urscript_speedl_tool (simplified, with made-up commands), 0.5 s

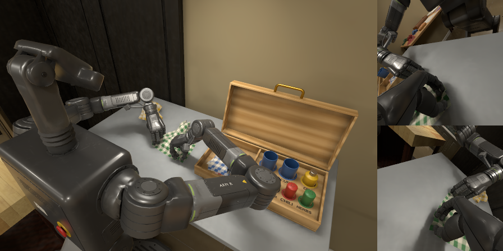R -50 708 676, 0 100 0, -88 0 48, 17, tips 15 31 124, 24 63 126, 6 63 125, -10 40 66, -21 39 59. L -177 708 791, 0 100 0, -40 0 91, 19, tips 15 -29 124, 24 -66 126, 6 -60 125, -10 -40 66, -21 -39 60. Base. Camera 724, -1 62 79, 100 1 0

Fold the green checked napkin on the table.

right: speedl(in_tool([0.000, 0.000, 0.000, 0.00, 0.00, 0.00]), a=5)
right: rq_move(255)
right: set_thumb([0.000, 0.013, 0.000])
right: set_index([-0.002, 0.001, -0.001])
right: set_middle([0.000, -0.014, 0.000])
right: set_ring([0.000, 0.000, 0.000])
right: set_little([0.000, 0.000, 0.000])
left: speedl(in_tool([0.000, 0.000, 0.000, 0.00, 0.00, 0.00]), a=5)
left: rq_move(240)
left: set_thumb([0.000, -0.012, 0.000])
left: set_index([0.001, 0.000, 0.000])
left: set_middle([0.000, 0.016, 0.000])
left: set_ring([0.000, 0.000, 0.000])
left: set_little([0.000, 0.000, 0.000])
set_base([0.000, 0.000, 0.000])
